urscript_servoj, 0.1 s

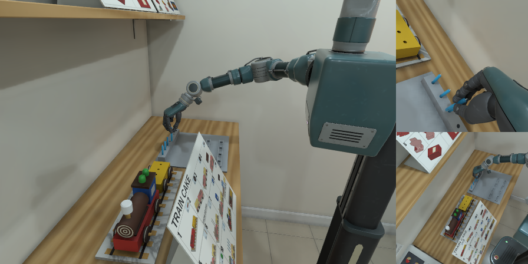R joints 74 54 -93 71 112 -36 -40, 645 -270 130, 5 5 -100, 75 66 7, 0, tips 15 39 125, 24 52 126, 7 53 125, -10 41 62, -21 40 56. Torso joints 802. Base. Camera 191 674 615, 29 -86 -43, -94 -33 3
servoj([1.2893, 0.9396, -1.6229, 1.2333, 1.9597, -0.6266, -0.6978])
rq_move(255)
set_thumb([0.015, 0.039, 0.125])
set_index([0.024, 0.052, 0.126])
set_middle([0.007, 0.053, 0.125])
set_ring([-0.010, 0.041, 0.062])
set_little([-0.021, 0.040, 0.056])
set_torso([0.802])
set_base([0.000, 0.000, 0.0000])

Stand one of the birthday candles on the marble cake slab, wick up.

servoj([1.3515, 0.9591, -1.7353, 1.4292, 1.7829, -0.5260, -0.4268])
set_thumb([0.015, 0.044, 0.124])
set_index([0.023, 0.049, 0.125])
set_middle([0.006, 0.051, 0.125])
set_base([0.000, 0.000, 0.0004])
